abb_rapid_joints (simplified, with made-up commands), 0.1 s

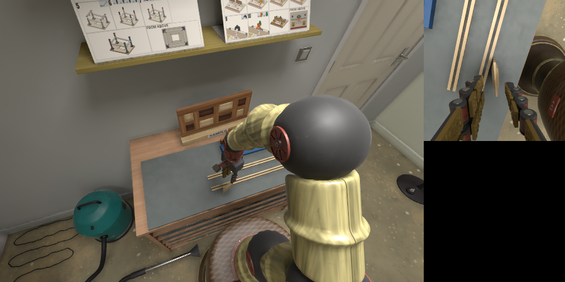R joints 9 -17 52 112 -1 32 66, 382 -60 159, 0 -1 -100, -96 -27 0, 32. Torso joints 262. Camera 44 164 947, 57 -22 -79, -36 -93 0
MoveAbsJ [9.5,-16.5,52.1,112.5,-1.0,31.8,65.7], v10, fine, tool0;
g_MoveTo 32.3;
Set_torso [262.5];

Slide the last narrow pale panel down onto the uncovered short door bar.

MoveAbsJ [9.2,-15.4,53.8,112.4,-1.3,28.9,65.0], v150, fine, tool0;
